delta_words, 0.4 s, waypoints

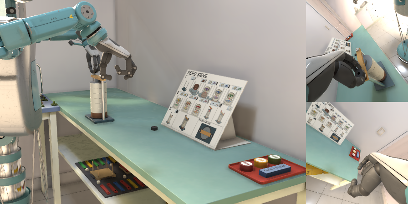R -107 174 1098, 0 100 0, 97 0 25, 21, tips 16 21 106, 17 72 107, 6 44 74. L -326 248 1965, 0 100 1, -70 0 72, 25, tips 16 -27 124, 24 -66 125, 6 -68 125. Base. Camera 1273, 0 21 98, 100 0 0

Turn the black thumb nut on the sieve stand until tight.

R right 0 open 1t500499501i499500500m500500500 L away 1 cw 47 close 15t499489497i499506498m500507498 B500500500
